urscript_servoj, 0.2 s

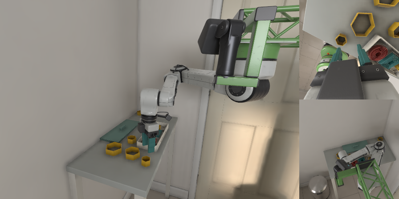R joints 45 94 -105 140 81 -78 52, 686 89 69, 0 -1 -100, 70 -72 0, 50. Torso joints 355. Camera 509 640 434, 30 -92 -25, -95 -32 4
servoj([0.7904, 1.6382, -1.8347, 2.4507, 1.4093, -1.3567, 0.9001])
rq_move(121)
set_torso([0.355])

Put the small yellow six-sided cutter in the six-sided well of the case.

servoj([0.7220, 1.6067, -1.8501, 2.4321, 1.3779, -1.3590, 0.9262])
